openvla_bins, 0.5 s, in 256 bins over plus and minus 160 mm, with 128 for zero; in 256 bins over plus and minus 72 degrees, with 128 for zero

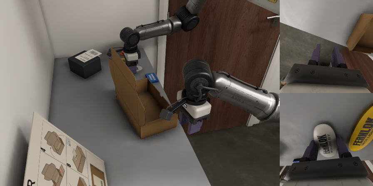R -45 -126 1239, 1 78 62, -27 -60 76, 54. L 151 94 736, 1 79 62, -42 -56 72, 34. Base. Camera 686, -1 -78 -62

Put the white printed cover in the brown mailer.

130 94 68 128 126 127 120 128 128 128 128 128 128 91 128 128 128
